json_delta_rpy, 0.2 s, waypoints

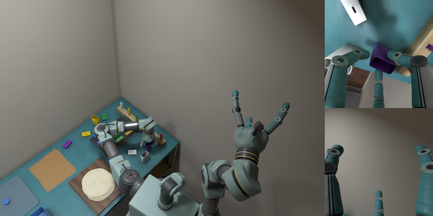R 230 -145 981, 96 21 18, 27 -86 -44, 142, tips 0 -82 147, 71 41 147, -71 41 147. L 412 343 86, 0 0 -100, 73 69 0, 42, tips 0 28 147, 25 -15 146, -26 -15 146. Base. Camera -350 -123 1533, 58 29 -76, 52 -85 7

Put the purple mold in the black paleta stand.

{"right": {"position": {"x": -0.1, "y": -0.2, "z": 0.0}, "index": {"index_x": -0.1, "index_y": 0.0, "index_z": 0.0}, "middle": {"middle_x": 0.1, "middle_y": 0.0, "middle_z": 0.0}}, "left": {"position": {"x": -0.4, "y": 0.3, "z": -3.3}, "rotation": {"roll": 0.1, "pitch": -0.1, "yaw": 0.1}, "grip": 0.24, "thumb": {"thumb_x": 0.0, "thumb_y": -4.9, "thumb_z": 0.0}, "index": {"index_x": -3.9, "index_y": 2.0, "index_z": 0.0}, "middle": {"middle_x": 3.9, "middle_y": 2.0, "middle_z": 0.0}}}
